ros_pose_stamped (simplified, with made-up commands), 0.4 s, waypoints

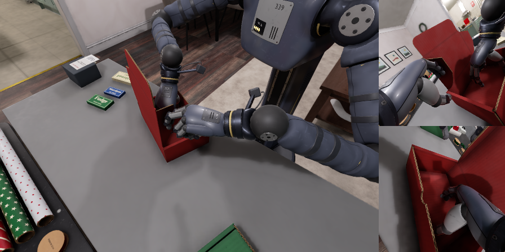R 492 -23 17, 1 0 -100, 69 72 1, 78, tips 15 0 124, 23 93 125, 6 92 125, -10 40 66, -22 39 60. L 528 127 135, 39 -44 -81, -58 56 -58, 52, tips 15 -13 124, 24 -80 126, 6 -81 125, -10 -40 66, -21 -39 60. Base. Camera 659 429 526, -30 -58 -75, -86 50 -5
right_pose: {position: {x: 0.4924, y: -0.0226, z: 0.0166}, orientation: {x: 0.371, y: 0.928, z: 0.003, w: 0.005}}
right_gripper: {position: 0.0779}
right_thumb: {thumb_x: 0.0146, thumb_y: -0.0001, thumb_z: 0.1242}
right_index: {index_x: 0.0234, index_y: 0.0933, index_z: 0.1252}
right_middle: {middle_x: 0.0059, middle_y: 0.0923, middle_z: 0.1248}
right_ring: {ring_x: -0.0103, ring_y: 0.0400, ring_z: 0.0659}
right_little: {little_x: -0.0215, little_y: 0.0393, little_z: 0.0598}
left_pose: {position: {x: 0.5275, y: 0.1271, z: 0.1353}, orientation: {x: -0.366, y: 0.879, z: -0.290, w: 0.102}}
left_gripper: {position: 0.0522}
left_thumb: {thumb_x: 0.0146, thumb_y: -0.0133, thumb_z: 0.1242}
left_index: {index_x: 0.0240, index_y: -0.0804, index_z: 0.1256}
left_middle: {middle_x: 0.0064, middle_y: -0.0805, middle_z: 0.1255}
left_ring: {ring_x: -0.0101, ring_y: -0.0402, ring_z: 0.0660}
left_little: {little_x: -0.0213, little_y: -0.0395, little_z: 0.0595}
base: {forward: 0.0000, left: 0.0000, turn_left: 0.000}

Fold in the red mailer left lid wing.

right_pose: {position: {x: 0.4911, y: -0.0236, z: 0.0070}, orientation: {x: 0.371, y: 0.929, z: -0.002, w: 0.000}}
right_gripper: {position: 0.0780}
right_thumb: {thumb_x: 0.0155, thumb_y: 0.0022, thumb_z: 0.1245}
right_index: {index_x: 0.0235, index_y: 0.0935, index_z: 0.1251}
right_middle: {middle_x: 0.0069, middle_y: 0.0970, middle_z: 0.1268}
right_ring: {ring_x: -0.0103, ring_y: 0.0400, ring_z: 0.0658}
right_little: {little_x: -0.0212, little_y: 0.0394, little_z: 0.0598}
left_pose: {position: {x: 0.5406, y: 0.0946, z: 0.1332}, orientation: {x: -0.450, y: 0.826, z: -0.299, w: 0.162}}
left_gripper: {position: 0.0535}
left_thumb: {thumb_x: 0.0146, thumb_y: -0.0132, thumb_z: 0.1242}
left_index: {index_x: 0.0251, index_y: -0.0832, index_z: 0.1258}
left_ring: {ring_x: -0.0102, ring_y: -0.0401, ring_z: 0.0660}
left_little: {little_x: -0.0209, little_y: -0.0395, little_z: 0.0596}
